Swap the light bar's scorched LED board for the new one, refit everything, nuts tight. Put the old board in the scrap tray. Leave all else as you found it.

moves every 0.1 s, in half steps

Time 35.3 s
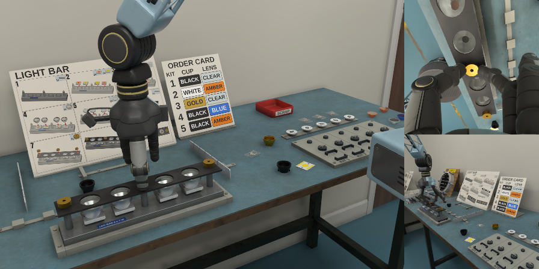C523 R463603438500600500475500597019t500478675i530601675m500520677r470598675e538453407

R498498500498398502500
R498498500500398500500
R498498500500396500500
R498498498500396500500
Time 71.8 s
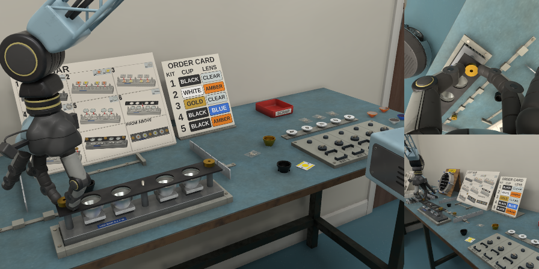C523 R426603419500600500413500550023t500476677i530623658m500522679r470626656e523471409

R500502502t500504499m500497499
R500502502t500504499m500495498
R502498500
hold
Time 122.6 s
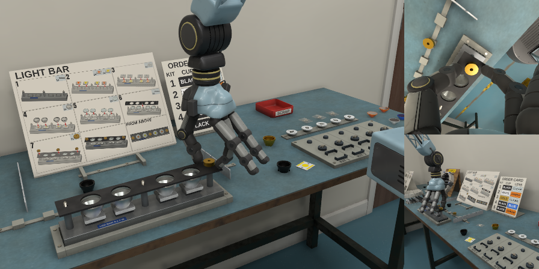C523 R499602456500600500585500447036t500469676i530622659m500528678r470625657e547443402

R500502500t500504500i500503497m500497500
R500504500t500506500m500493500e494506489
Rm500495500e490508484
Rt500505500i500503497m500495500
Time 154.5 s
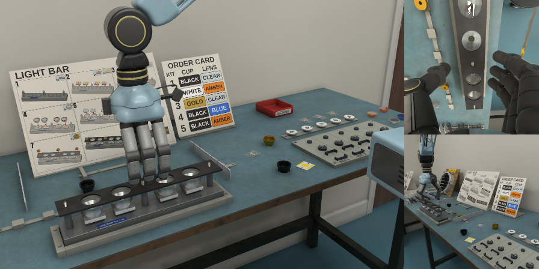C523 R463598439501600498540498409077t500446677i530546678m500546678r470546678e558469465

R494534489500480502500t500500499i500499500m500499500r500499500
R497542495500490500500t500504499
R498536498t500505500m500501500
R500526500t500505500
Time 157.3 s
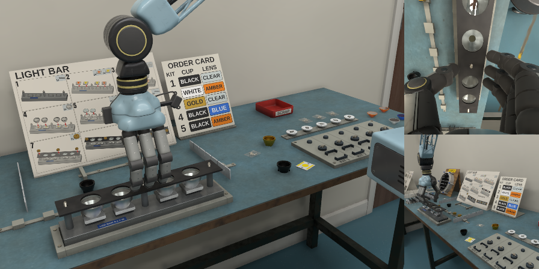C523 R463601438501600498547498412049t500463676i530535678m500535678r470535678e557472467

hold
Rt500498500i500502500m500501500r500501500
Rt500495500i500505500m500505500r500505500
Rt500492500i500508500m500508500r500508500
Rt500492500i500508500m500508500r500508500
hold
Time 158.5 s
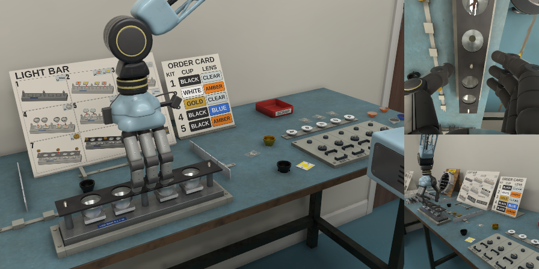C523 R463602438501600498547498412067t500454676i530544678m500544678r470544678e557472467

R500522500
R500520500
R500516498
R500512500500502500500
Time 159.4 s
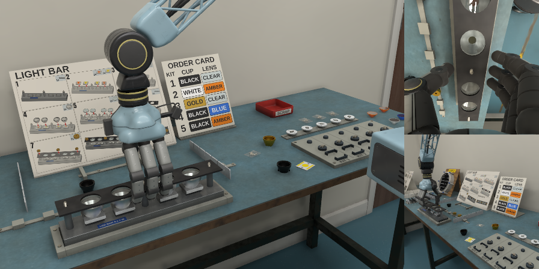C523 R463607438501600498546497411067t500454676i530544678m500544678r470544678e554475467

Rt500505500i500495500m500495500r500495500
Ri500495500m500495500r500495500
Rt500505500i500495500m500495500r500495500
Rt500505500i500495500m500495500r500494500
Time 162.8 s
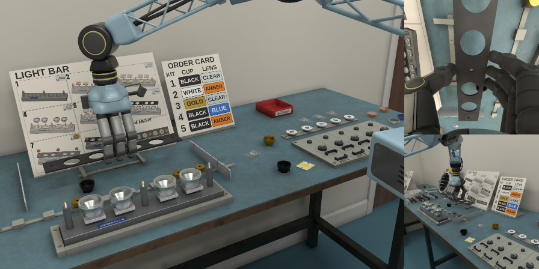C523 R437611489502600497546496412054t500460676i530537678m500537678r470537678e544505475

R474550544
R486550524
R494544509
R500530500
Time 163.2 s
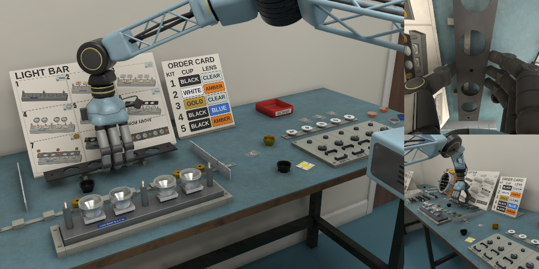C523 R433621495502600497546496412054t500460676i530537678m500537678r470537678e539516474

R500516498e505512507
R500508498e503506505
hold
hold
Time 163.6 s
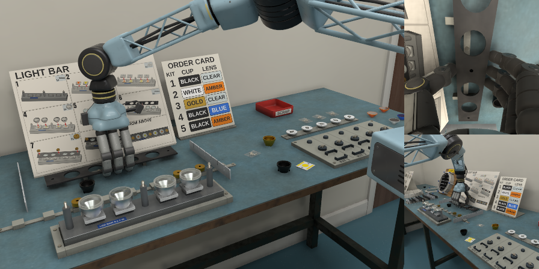C523 R433623495501600498547497412054t500460676i530537678m500537678r470537678e539517474

hold
Rt500504499i500498500m500497500r500498500
Rt500499500i500499500m500499500r500499500
Ri500501500m500501500r500501500
Ri500501500m500501500r500501500
Rt500499500i500502500m500502500r500502500
hold
Rt500495500i500505500m500505500r500505500
Rt500493500i500505500m500505500r500505500
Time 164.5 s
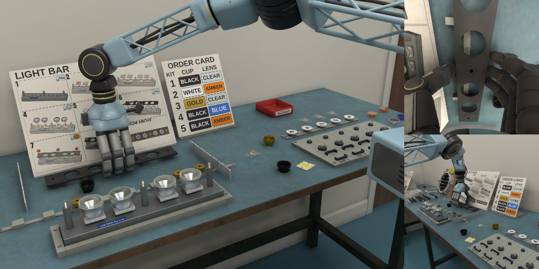C523 R433624495501600498546497411059t500458675i530540678m500540678r470540678e539517474

Rt500493500
Rt500494500
hold
Rm500501500r500501500
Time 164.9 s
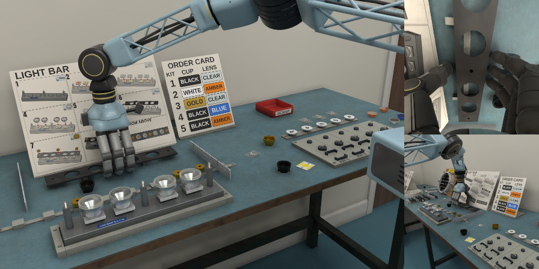C523 R433624495501600498546497411069t500451675i530544678m500544678r470544678e539517474

R500488500
R500464500t500500501
R504438490t500502500
R511418471t500503500
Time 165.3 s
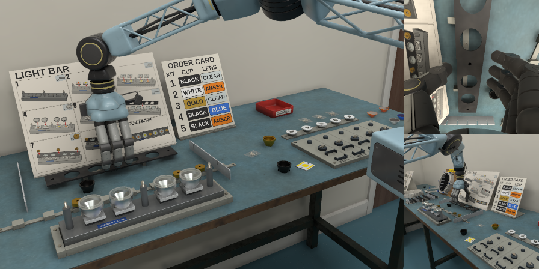C523 R433615494501600498546498411070t500451676i530544678m500544678r470544678e540513474

R517416448
R522430429e529426497
R522448425e525440496
R521458435
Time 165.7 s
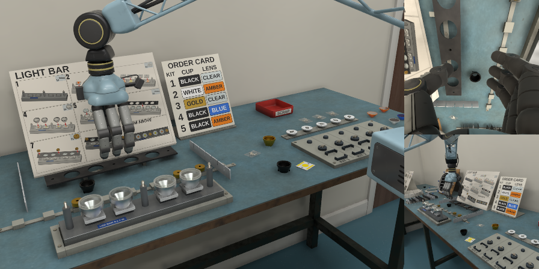C523 R438601480501600499546498411068t500453676i530544678m500544678r470544678e546497473

R516470454
R508486479
R501498496
hold
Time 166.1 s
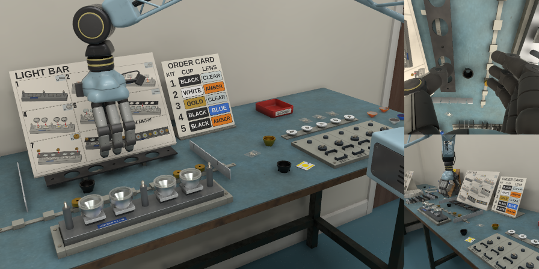C523 R439598475501600498546498411068t500453676i530544678m500544678r470544678e548492472

hold
Rt500498501i500505501m500503501r500505501
Rt500487504i500522502m500514503r500519502
Rt500470504i500547499m500530503r500554495
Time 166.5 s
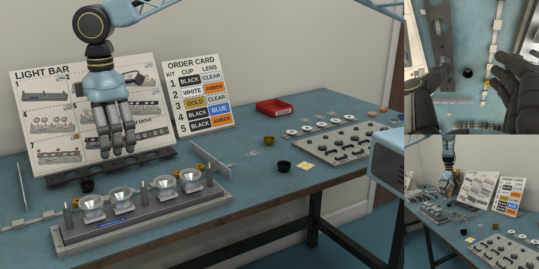C523 R439598475502600498546497411083t500446678i530557680m500552680r470556680e547492472

Rt500460500i500564486m500539500r500563486
Rt500470498i500552482m500533497r500550484
Rt500483497i500534481r500527486
Rt500489497i500518487m500507498r500514491
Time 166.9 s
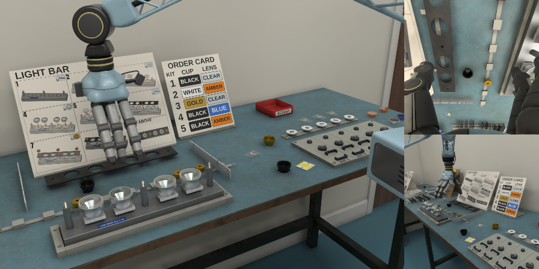C523 R439598475502600498546497411152t500413678i530618662m500590679r470615664e547492472

Rt500493498r500511491
hold
R503496492t500502500m500497500
R508492479t500507500m500493500
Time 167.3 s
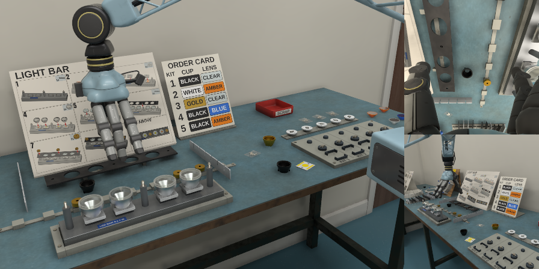C523 R439598474501600498546497411152t500409676i530624657m500588679r470624657e548492472

R512488463t500510500m500491500
R516486452t500510499m500490499
R517488444t500509499m500490499
R518488438t500508499m500490499
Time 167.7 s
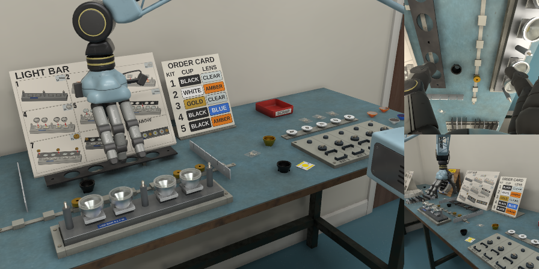C523 R442595464501600498546498411130t500421676i530624657m500575678r470625657e549486470

R521492435t500507500m500490500
R521496433t500507500m500489500e508476489
R523498433t500507500m500489500e506480491
R523498435t500507500m500488500
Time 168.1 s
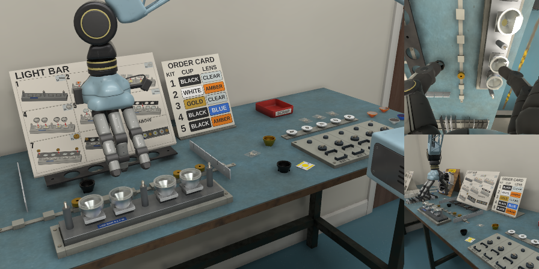C523 R447595449501600498546498411110t500429676i530624657m500562678r470625657e550480467

R521498435t500508499m500489500
R521500435t500508499m500488500
R520508440t500508500m500488500
R519520448t500509500m500489500
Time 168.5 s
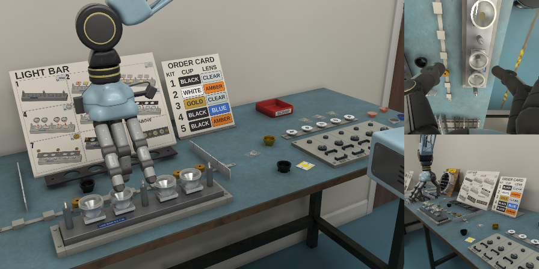C523 R451596436501600498546498411087t500437676i530624657m500548678r470625657e550475463

R512534463t500509500m500495500
R505542483t500510500m500496500
R503544494t500509500
R500538498t500510500
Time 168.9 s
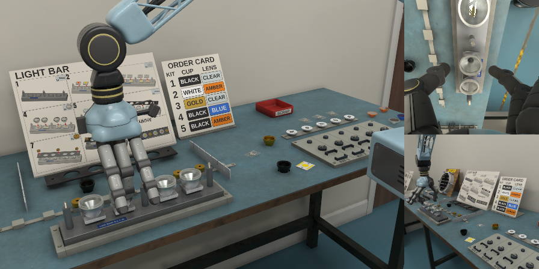C523 R452605432502600498546498411072t500448676i530624657m500543678r470625657e547477462

R500530500t500501500m500498500
R500524500t500503500i500498502m500493499r500497503
R502520500t500502500i500501500m500499500r500500501
R502516500t500501500e497514508
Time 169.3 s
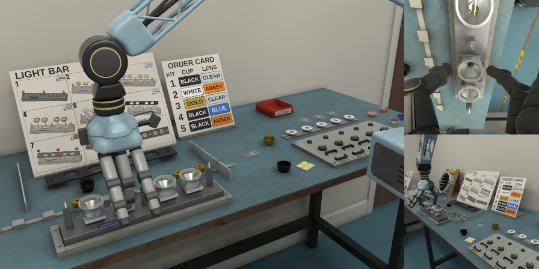C523 R452610432501600498546497411065t500451676i530625657m500540678r470624657e545480463

R500508500t500505500i500499500m500497500r500499501
R500502502t500504500i500499500m500502500r500500499
Ri500502498r500502498
Ri500503497r500504496
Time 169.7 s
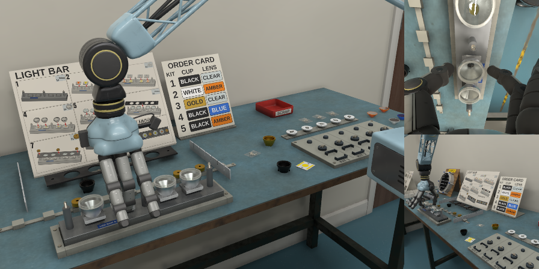C523 R452611432501600498546498411063t500455676i530621661m500541678r470621660e545482463

Ri500503497
Rt500503500i500504496m500496500r500503497
Rt500507500m500492500
Rt500510500m500489500
Rt500510500m500495500
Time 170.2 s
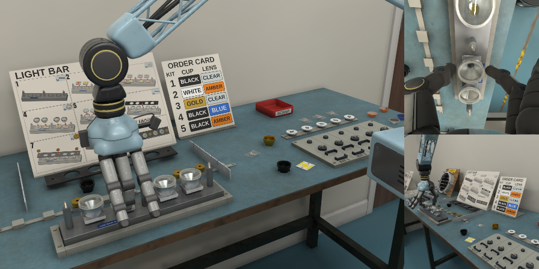C523 R452611432501600498546498411052t500460676i530620661m500535678r470620661e545482463

Rt500505500m500496500
Rt500502499
Rt500505498i500502498m500489497r500502498
Rt500509497i500498502m500482495r500498502
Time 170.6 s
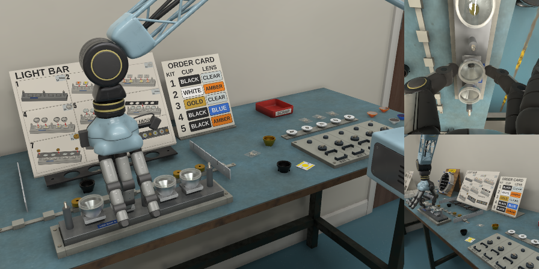C523 R452611432501600498546498411047t500463676i530620661m500534678r470620661e545482463

R500490500t500511498i500494505m500481495r500494505
R500470500t500512497i500493505r500493506
R499446506500508500500i500493505r500492506
R499428516500524500500i500494504r500494504
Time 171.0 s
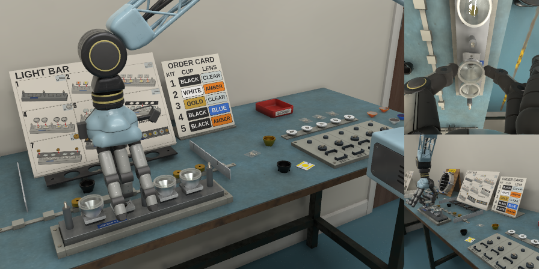C523 R452605433501600498544498410045t500464676i530612667m500532677r470613667e547478463

R498434534500550500500i500493504r500495503
R498460552500578500500
R495486566498598498500i500494504r500495503
R495498570498604498500i500493504r500494503e506486491
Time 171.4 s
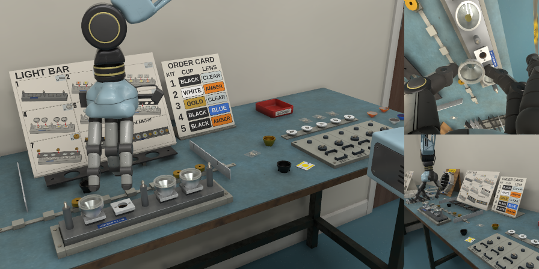C523 R451595443500600498493498400045t500464675i530605672m500532677r470607670e551470460

R497502566500598500500e503488492
R498504561500590500500i500498501r500495502
R498508552500578500500i500498501r500495503
R497512544500566500500r500494503
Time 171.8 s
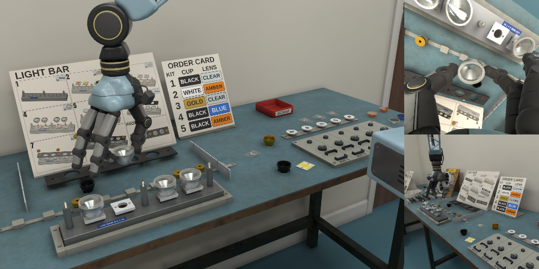C523 R450596456498600498432497427045t500464675i530600674m500532677r470600674e551468458

R500518536500552498500
R500526526500540500500
R499546516502526500500
R501568508502512500500
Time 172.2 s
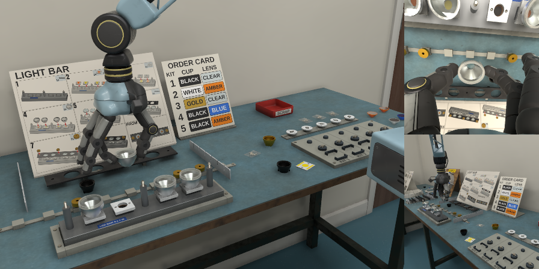C523 R450603462498600499412498452045t500464675i530599675m500532677r470596676e548470457

R500574502
R500564500
R500544498
R502528500
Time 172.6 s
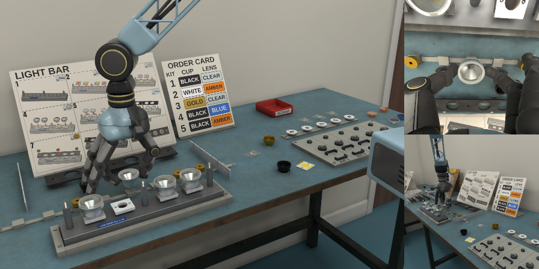C523 R450616462498600499412498453045t500464675i530599675m500532677r470596676e543478458

R502516502
R502506500
hold
hold
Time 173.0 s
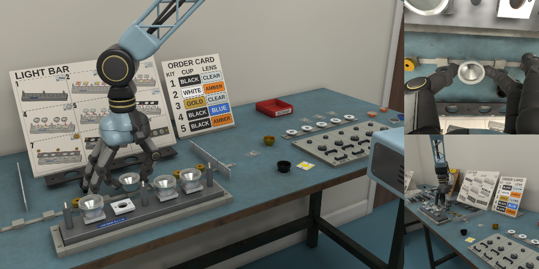C523 R450618462498600499412498453045t500464675i530599675m500532677r470596676e543479458

hold
Rt500506499m500491498
Rt500499500m500499500
Rm500501500
Rt500499500
Rm500501500
Rt500499500
Rt500495500i500502499m500505500r500502499
